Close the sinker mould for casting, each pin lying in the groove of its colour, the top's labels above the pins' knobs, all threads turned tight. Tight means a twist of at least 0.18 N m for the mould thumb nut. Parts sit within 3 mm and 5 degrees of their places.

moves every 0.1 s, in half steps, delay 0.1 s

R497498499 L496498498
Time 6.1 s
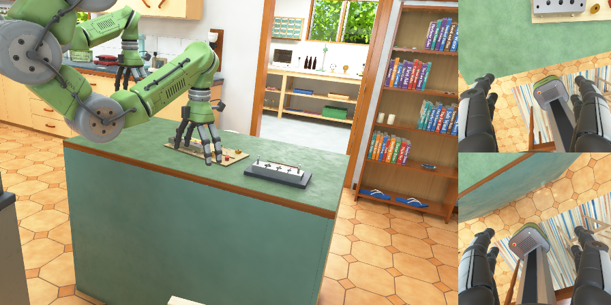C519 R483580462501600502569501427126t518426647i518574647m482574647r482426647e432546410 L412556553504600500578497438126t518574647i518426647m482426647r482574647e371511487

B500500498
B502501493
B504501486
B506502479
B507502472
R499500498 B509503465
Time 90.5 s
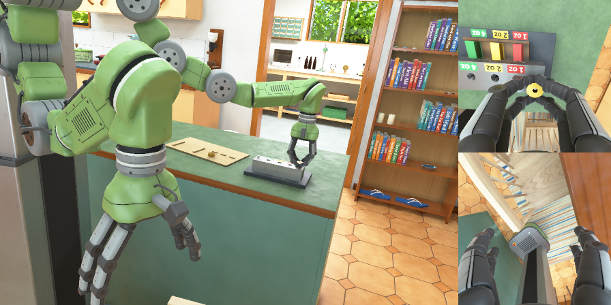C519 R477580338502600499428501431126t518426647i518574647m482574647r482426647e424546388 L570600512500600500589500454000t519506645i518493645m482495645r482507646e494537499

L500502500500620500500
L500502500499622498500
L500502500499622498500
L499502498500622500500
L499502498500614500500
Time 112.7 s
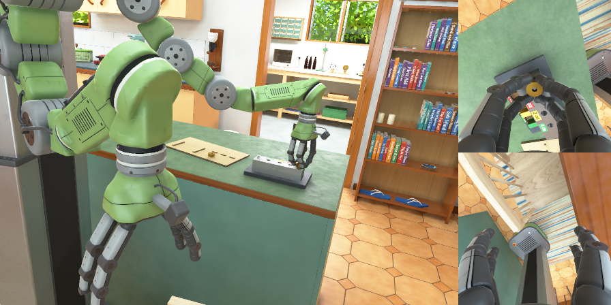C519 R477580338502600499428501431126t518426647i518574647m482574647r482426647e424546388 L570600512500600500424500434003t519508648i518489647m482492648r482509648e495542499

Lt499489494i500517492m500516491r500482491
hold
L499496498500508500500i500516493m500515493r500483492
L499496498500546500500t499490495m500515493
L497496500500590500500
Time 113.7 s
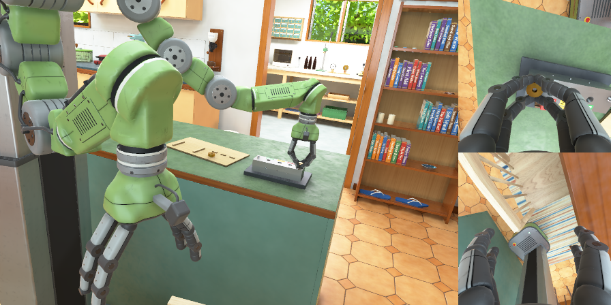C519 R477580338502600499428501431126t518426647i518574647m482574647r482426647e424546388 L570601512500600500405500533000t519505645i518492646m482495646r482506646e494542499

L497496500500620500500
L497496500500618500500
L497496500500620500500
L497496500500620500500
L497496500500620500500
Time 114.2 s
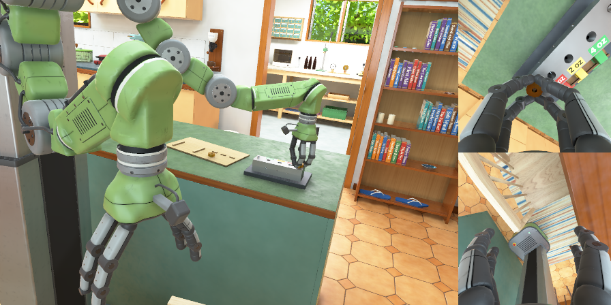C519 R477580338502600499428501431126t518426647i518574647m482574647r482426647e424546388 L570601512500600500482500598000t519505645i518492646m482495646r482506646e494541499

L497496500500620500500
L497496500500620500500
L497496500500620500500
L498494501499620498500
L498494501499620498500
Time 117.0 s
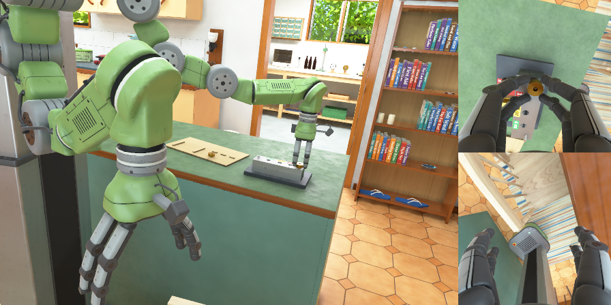C519 R477579338502600499428501431126t518426647i518574647m482574647r482426647e424546388 L571600512500600500484500401019t519518647i518483647m482483646r482517646e495534499

L497500500500374500500t500498500r500499500
L497500500500374500500r500497500
L497498500500374500500
L496498501500374500500
L497498500500374500500
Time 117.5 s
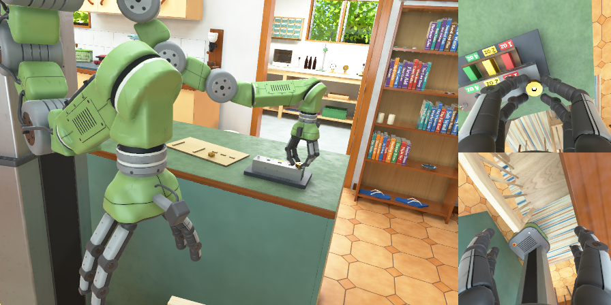C519 R477580338502600499428501431126t518426647i518574647m482574647r482426647e424546388 L570600512500600499587500450020t518518647i518482647m482482646r482518647e494537499

L497500500500374500500
L497500500500376500500
L497498500500376500500
L499498498500374500500
L499498498500374500500
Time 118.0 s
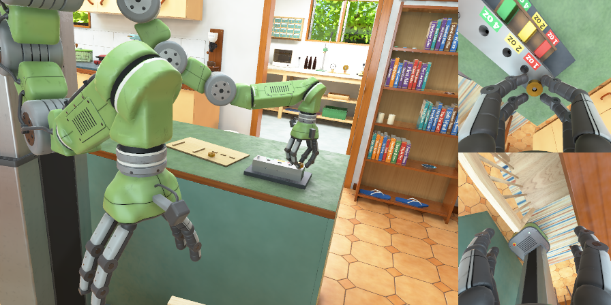C519 R477580338502600499428501431126t518426647i518574647m482574647r482426647e424546388 L570600512500600500589500546020t518518647i518482647m482482646r482518647e494539499

L497498500500374500500
L497498500500374500500
L497498500500374500500
L497498500498376501500
L500498500500374500500
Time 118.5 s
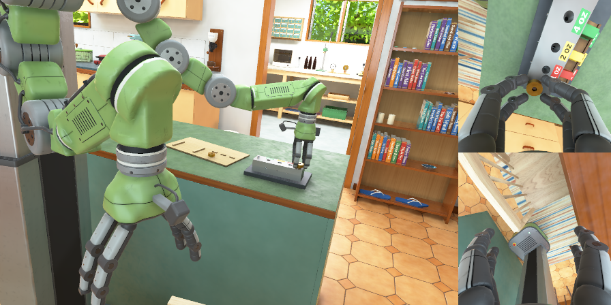C519 R477580338502600499428501431126t518426647i518574647m482574647r482426647e424546388 L570600512500600500498500600020t518518647i518482647m482482646r482518647e494541498

L498500501500374500500
L497500500500374500500
L497500500500382500500
L497500500500424500500
hold
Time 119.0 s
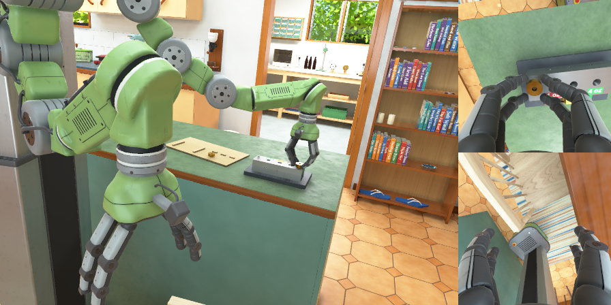C519 R477580338502600499428501431126t518426647i518574647m482574647r482426647e424546388 L570600512500600500410499544020t518518647i518482647m482482646r482518647e495541499

L497498500
L497498500500500500500
hold
Lt500491500i500508500m500509500r500491500
Lt500485497i500513497m500513497r500487497
Li500513497m500513497r500486496
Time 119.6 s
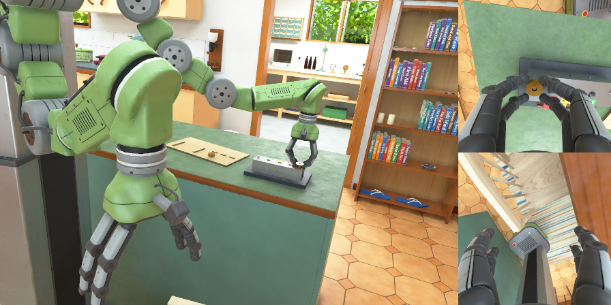C519 R477580338502600499428501431126t518426647i518574647m482574647r482426647e424546388 L570600512499600500405499532012t518513647i518485647m482485647r482514647e495541499

Lt500488496i500512496m500509497
Lt500486494i500515494m500512495r500489495
Lt500483492i500516492m500514494r500485493
Lt499483491i500516492m500515493r500484492
Lt498484491m500516492r500484492
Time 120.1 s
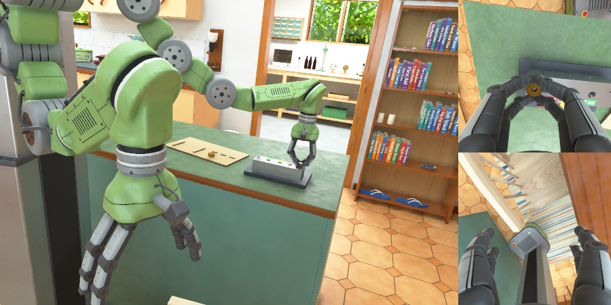C519 R477580338502600499428501431126t518426647i518574647m482574647r482426647e424546388 L570601512499600500405499532000t520503645i518491645m482494645r482506645e495541499

Lt497486491i500512494m500516491r500484491
Lt496488492i500509496m500516491r500484491
hold
hold
L500496500499546498500t498502500i500508497m500503498r500498499
L500496500499592498500t498503500m500505497
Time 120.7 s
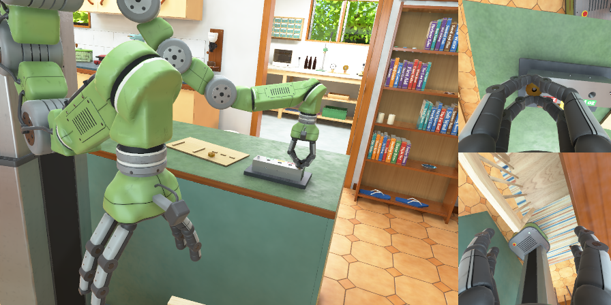C519 R477580338502600499428501431126t518426647i518574647m482574647r482426647e424546388 L570601512499600500406499534000t519501644i518490646m482496644r482504643e495542499

L499496498500616500500t497504500m500507496r500496498
L497498500502618499500t496501500i500511496m500509496r500493497
L497498500502618499500t496499500i500515494m500511495r500491496
L497496503500618500500t496495499i500515492m500512494r500488494
L497498503500618500500
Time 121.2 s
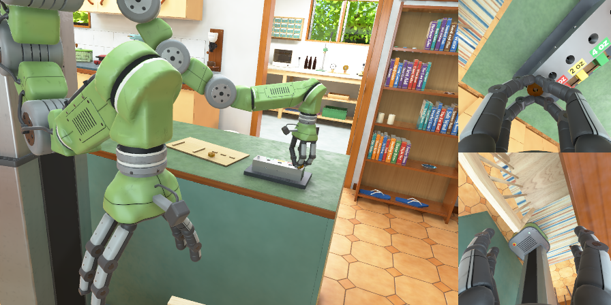C519 R477580338502600499428501431126t518426647i518574647m482574647r482426647e424546388 L570601512500600500489500599000t518506645i518494645m482496644r482505644e494541498

L498498504500618500500
L498498501500618500500t500495498i500505497m500502499r500497498
L498498501500618500500t500493496i500509495m500503498r500494497
L498498501500618500500t500491495i500513493m500505497r500492496
L498498501499610498500t499490494i500516491m500507496r500489495
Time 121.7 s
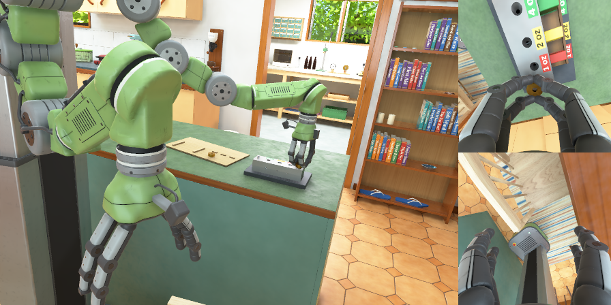C519 R477580338502600499428501431126t518426647i518574647m482574647r482426647e424546388 L570601512500600500574500568000t519504644i518491645m482496644r482505644e495539499

L498496501499572498500t498491495i500516492m500508496r500487494
L498496501502530499500t498499500m500508496r500486493
hold
L498496501500500500500t499507504i500507498m500500501r500496499
Lt499509505i500510497
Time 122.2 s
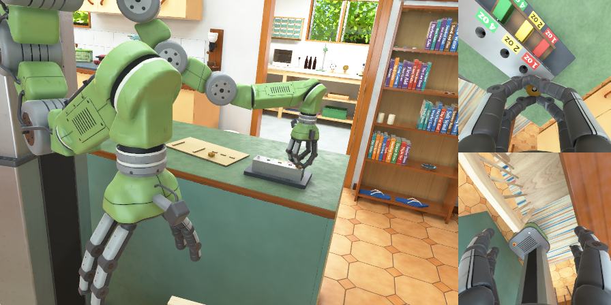C519 R477580338502600499428501431126t518426647i518574647m482574647r482426647e424546388 L570601512500600500595500531000t519498641i518492645m482498643r482506645e494539498

Lt498514506i500514494
L498498501500504500500t497518507i500516492m500499500r500493496
L498500501500522500500t496521508i500516492m500498500r500489494
L501500502499542498500t495523508i500516492m500497499r500487493
L501500502499552498500
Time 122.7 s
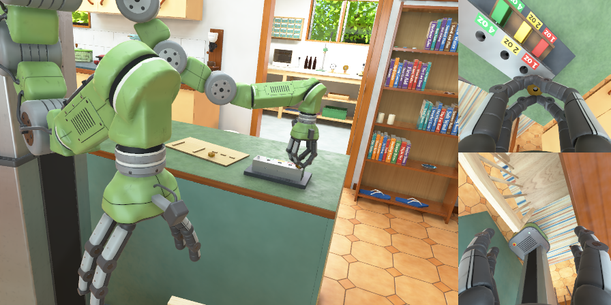C519 R477580338502600499428501431126t518426647i518574647m482574647r482426647e424546388 L570600512500600500597500522000t519501643i518495645m482499643r482507645e494538498

L501500502500552500500
L503502500500534500500t499501501i500503497m500500501r500492496
L504502502t499497500m500502502r500488493
Lt499496499i500502497m500504502r500485492
Lt499497499i500505496m500506501r500484491
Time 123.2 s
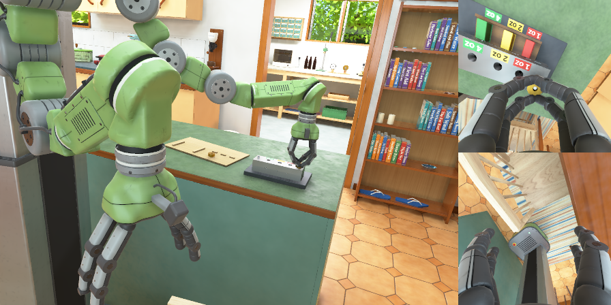C519 R477580338502600499428501431126t518426647i518574647m482574647r482426647e424546388 L570600512500600500600500494000t519502644i518494644m482494644r482506644e494538499

L497506500500504500500t499499500i500509495m500511498r500489494
L497508500500522500500t499501500i500513494m500514495r500495498
L498508501500540500500
L500508500500550500500t500502500i500506498m500503496r500497499
L501508502500550500500i500506498m500500497
